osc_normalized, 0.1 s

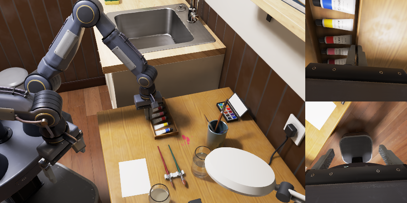R 404 -28 224, 0 0 -100, 0 -100 0, 110. L 413 411 27, 1 0 -100, -71 -70 0, 4. Camera 856 -296 897, -37 63 -68, 86 50 -1

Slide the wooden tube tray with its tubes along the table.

[0.000, 0.000, 0.000, 0.000, 0.000, 0.000, -1.00, -0.058, -0.063, 0.000, 0.000, 0.000, 0.000, 1.00]
